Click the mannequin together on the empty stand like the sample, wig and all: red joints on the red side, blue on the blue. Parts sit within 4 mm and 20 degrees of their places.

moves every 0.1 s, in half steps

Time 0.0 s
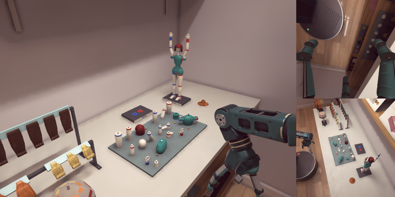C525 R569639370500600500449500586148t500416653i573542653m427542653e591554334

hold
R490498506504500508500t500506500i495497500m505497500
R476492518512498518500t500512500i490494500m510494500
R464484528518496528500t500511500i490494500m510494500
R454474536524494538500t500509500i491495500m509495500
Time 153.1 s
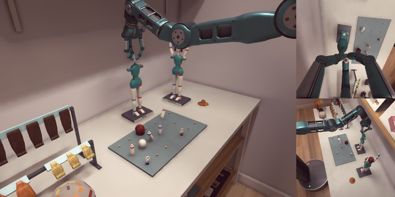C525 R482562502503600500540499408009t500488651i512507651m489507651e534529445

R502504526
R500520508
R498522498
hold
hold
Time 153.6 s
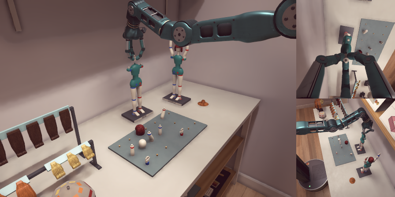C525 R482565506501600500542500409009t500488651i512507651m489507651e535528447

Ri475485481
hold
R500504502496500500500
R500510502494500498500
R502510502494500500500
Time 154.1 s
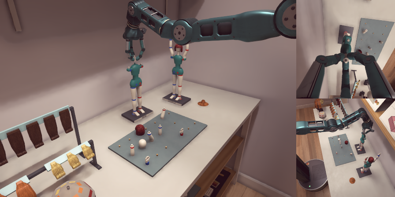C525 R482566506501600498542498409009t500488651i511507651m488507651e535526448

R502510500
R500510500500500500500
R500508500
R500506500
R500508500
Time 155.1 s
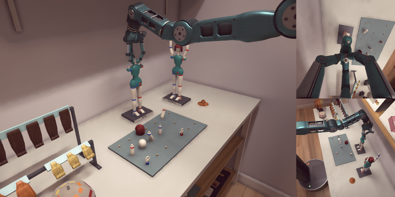C525 R482569506501600497542497409009t500488651i511507651m488507651e536528448

R500518500
R500518500
R500518500
hold
hold
R502504500
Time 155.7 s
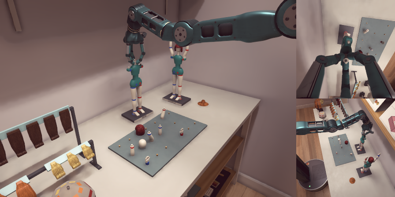C525 R482570506500600498542498409009t500489651i511507651m488507651e536528448

R502494500
R500494500
R500494500
hold
hold
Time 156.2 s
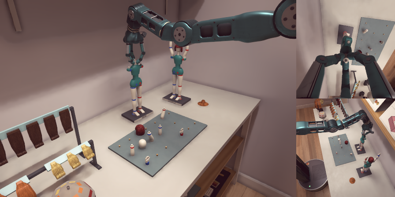C525 R482570506501600497542497409009t500488651i511507651m488507651e536528448

hold
Rt500512493i483490489m517490489
Rt500503499i496497498m504497498
Rt500499500i501500500m499500500
Rt500499500m499501500
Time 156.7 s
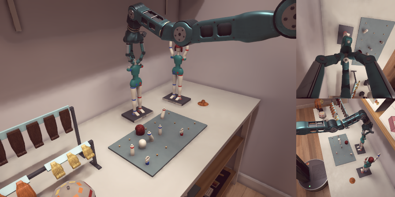C525 R482570506501600497542497409012t500487652i513507652m487507652e536528448

Rt500498499i501501499m499501499
Rt500498499i501501499m499501499
Rt500492500i506504500m494503500
Rt500487501i511507501m489506501
Rt500486501i512507501m488507501
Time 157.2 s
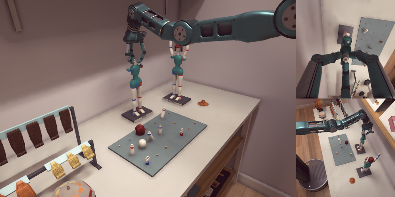C525 R482569506501600497542497409026t500479652i518511652m481511652e536528448

Rt500490501
hold
Ri502501500
R500498500
R500488500
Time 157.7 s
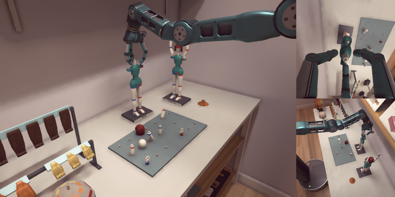C525 R482569506501600497542497409046t500469653i527516652m473516652e536528448

R500476500
R500466500498502502500
R502468502494508508500
R508482504484522522500
R514496508474536534500
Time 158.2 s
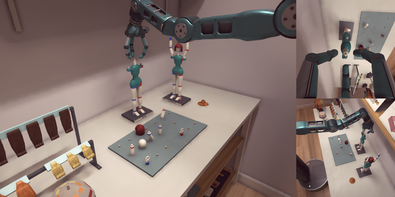C525 R483563506490599490532494406046t500469653i527516652m473516652e537525450

R518502512468546540500
R518500514466550538500
R520500514466552534500
R520500514466554530500
R522504518466556528500
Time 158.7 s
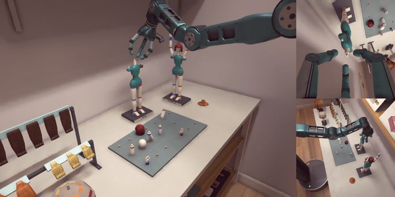C525 R487562509451584477492470405046t500469653i527516652m473516652e548535456

R520506520464558526500
R520508522462558524500
R520510522462558522500
R520512522462558520500
R518512522462558520500
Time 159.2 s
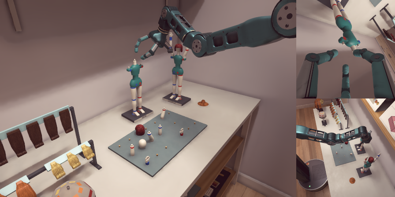C525 R491564515425564486458437434046t500469653i527516652m473516652e557542459

R518514522460558518500
R518516522460560518500
R518518520458560516500
R518520518456558516500
R516520516456556514500
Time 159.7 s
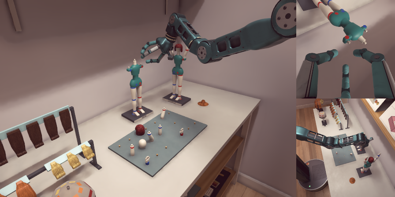C525 R496568521414550508449415489046t500469653i527516652m473516652e563549459

R516522514456558512500
R516526512456558510500
R516528508454556510500
R518532504452556510500
R518534500452556508500
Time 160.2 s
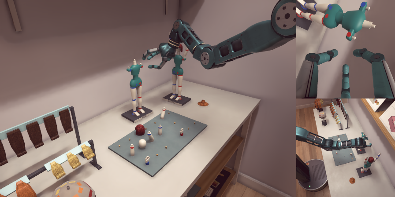C525 R500575523418550530464416542046t500469653i527516652m473516652e566554457

R518540494452554506500
R516540490450552504500
R516544484448552502500
R516542480448552502500
R518546472446552500500
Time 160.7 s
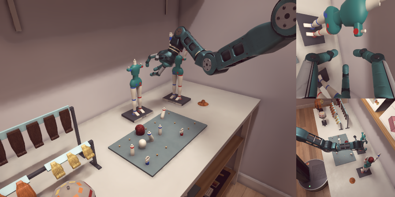C525 R504586521434563540499445583046t500469653i527516652m473516652e568560455

R520546468446550498500
R520546464446548498500
R520546462446548498500
R522548460444546496500
R522548458442546496500
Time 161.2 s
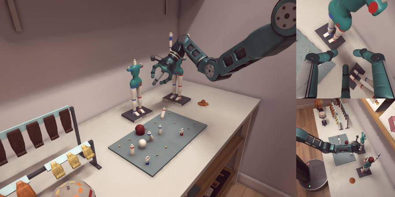C525 R511600510452583528542494591046t500469653i527516652m473516652e571565451

R522550456442546496500
R522550456444546496500
R522550458444544496500
R520550458444542496500
R520550460446542496500
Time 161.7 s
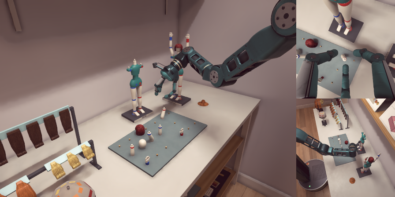C525 R516613497461592499573532560046t500469653i527516652m473516652e575571448

R518550464452540496500
R516548470460532496500
R510544478472522498500
R504534492
R500526500
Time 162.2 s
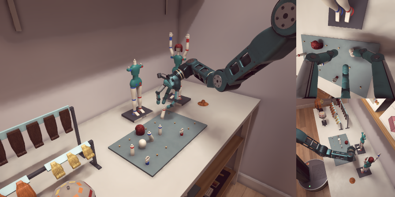C525 R519624491460590484584543533046t500469653i527516652m473516652e578574445

R500514502
R500504500
hold
hold
R500510500500502500500
R498520500500506500500
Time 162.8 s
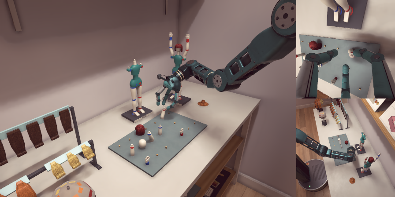C525 R519626492460590484584543533046t500469653i527516652m473516652e578574445

R498534500
R498542500
R500544500
R500540500
R500530502
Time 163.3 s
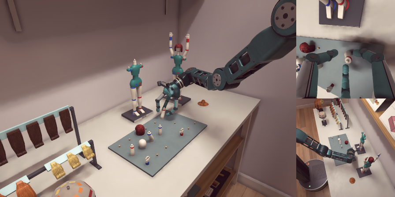C525 R518636492460590485585543532046t500469653i527516652m473516652e578573446

R500520500
R500510500
hold
hold
hold
Rt500506500i496498500m505497500
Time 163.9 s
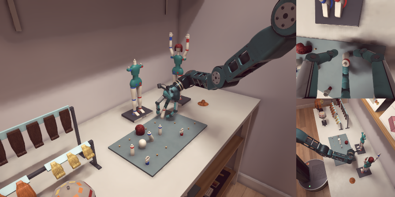C525 R518638492460590485585543532046t500469653i527516652m473516652e577572447

Rt500512500i491495500m509495500
Rt500512500i490494500m510494500
Rt500513500i490494500m510494500
Rt500506500i490494500m510494500
Rt500506500i496498500m505497500
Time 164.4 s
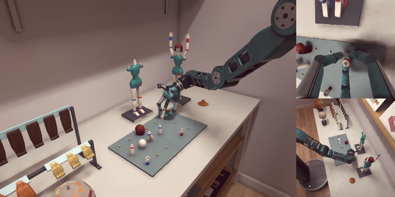C525 R518638492460590485585543532017t500485653i515509653m485509653e577572447

Rt500502499m501499499
Rt500510495i490494494m510494493
Rt500516491i481489487m519489487
Rt500517491i479488486m521488486
R500492500t500517490i478487485m522487485
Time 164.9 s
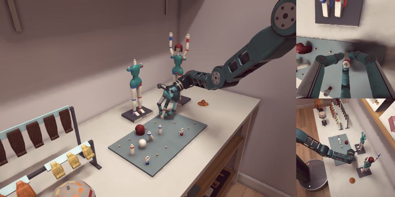C525 R518639492460590485585543532013t500487652i514508652m487508652e577572447

R502478500t500519489i476486484m524486484
R500460502i476486483m524486483
R498446504t500520489i475486483m525486483
R490432508498498500500
R482418516498496498500
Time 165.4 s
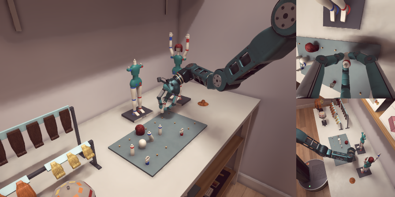C525 R518628492460590485585543532012t500488652i513508652m487508651e578574445

R474404524498496498500
R468398528496496498500
R466392530496496500500
R464390532496496500500
R464390532498498498500
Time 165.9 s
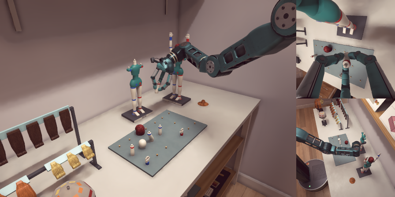C525 R510601500462590481584542534012t500488652i513508652m487508651e571560456

R464390530498500498500
R464392528498502498500t500519489m524486484
R464394526500504498500
R462400526502508496500
R462408524504510498500
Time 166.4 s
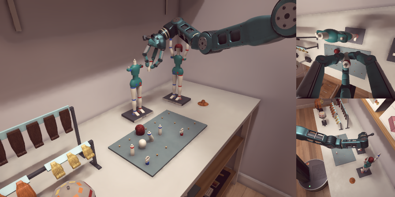C525 R501573507464591481586540531012t500488652i513508652m487508651e564538464

R460424524506512498500
R460444524506512498500
R464466520506512500500
R476488516506510500500
R486510510504506500500
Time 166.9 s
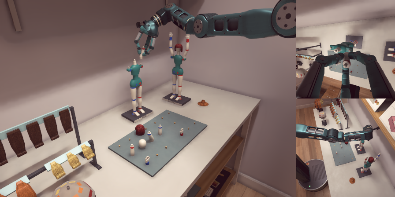C525 R492561513464593489589538524012t500488652i513508652m487508651e558524466

R494522506
R498524502
R500514500
hold
hold
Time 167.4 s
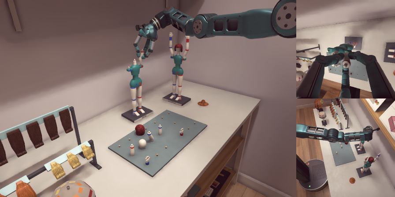C525 R491565514463593490590538523012t500488652i513508652m487508651e558525465

hold
R500504498498500502500
R498510498496502504500
R500514498
R500510500
R500508500
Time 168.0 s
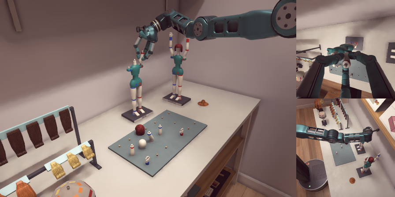C525 R491567513462592489589540522012t500488652i513508652m487508651e559527465

R500508500
R500508498
R500510498
hold
hold
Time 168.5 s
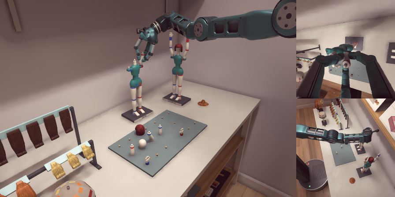C525 R491569513462592489589540522012t500488652i513508652m487508652e559528465

hold
hold
hold
Ri475487483m524487484
hold
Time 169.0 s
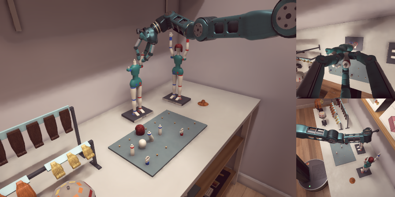C525 R491569513462592489589540522012t500488652i513508652m487508651e559528465

R498498500
hold
Ri475487483m524487484
Ri475487483m524487484
Ri475487483m524488484
R498504498i475487483m524488484
R498512498i475487483m524488484
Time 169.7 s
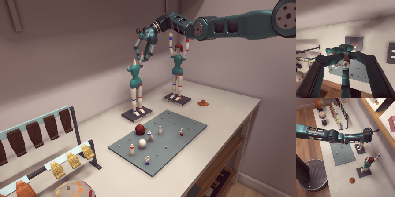C525 R491569513462592489589540522012t500488652i513508651m487508651e559527465

R498518498i475487483m525488484
R498520498i475487483m525488484
R498522498i475487483m525487484
Ri474486482m525487484
Ri474486482m525487484
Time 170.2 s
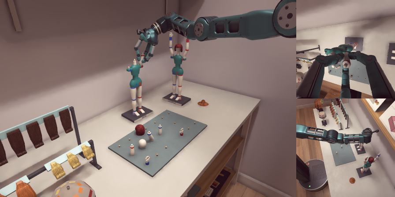C525 R491570514461591490589541522012t500488652i513508651m487507651e559528465

Ri474486483m525487484
Ri474486483m525487484
R496512498i474486483m525487484
R496498498i474486482m525487484
R496492498i474486482m525488484
Ri474486482m525488483
Ri474486482m525488483
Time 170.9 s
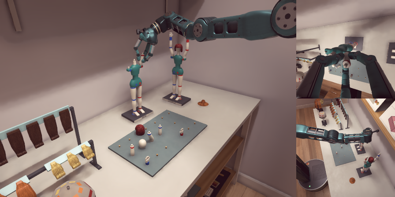C525 R491569514462592489589539522012t500488652i513508651m487508652e559528465

Ri474487482m525488483
Ri474487482m525488483
Rt500518490i475487484m524488485
Rt500509496i487493494m512494494
Rt500499500i499500500m501500500
R498494498i501500500m499500500
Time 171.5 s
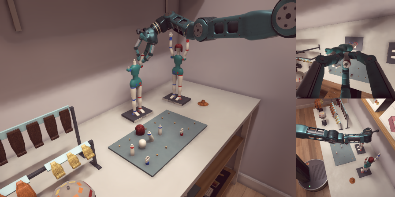C525 R491569513462592489589540522015t500486652i515509653m486508652e559528465

Rt500498499i501501499m499501499
Ri501500499m499501499
Rt500497500i501501499m498501500
Rt500489501i507504499m492505500
Rt500484501i514508499m488507500
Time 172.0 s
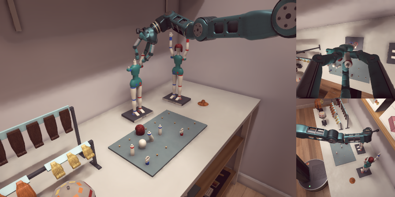C525 R490568513462592489589540522028t500479652i520512652m481511652e558527465

Rt500484500i513508500m488507500
Rt500490500i507504501
Rm496502501
hold
R500484500
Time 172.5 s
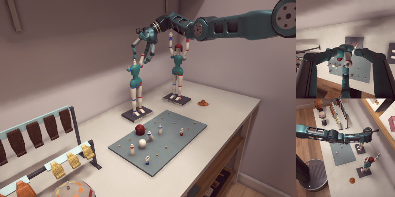C525 R490568513462592489589540522052t500466652i530517652m471517653e559527465

R500460500
R498434498502498500500
R498420492502494502500
R496434464502482502500
R495470424500466502500
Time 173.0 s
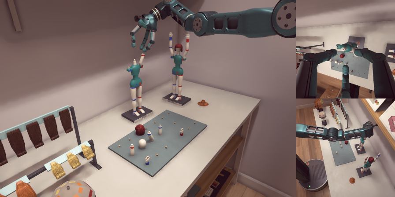C525 R490552508462591487586540530052t500466652i530517652m471517653e558523465

R495516398500456502500
R497552394498456500500
R497574396496462496500
R499584402496466496500
R499588406498470498500
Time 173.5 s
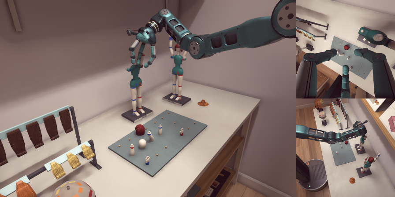C525 R489568482470592474571540558052t500466652i530517652m471517653e554543457

R497590410498472498500
R497590412500472498500
R497590412502474500500
R499592412504476502500
R499592412504476504500
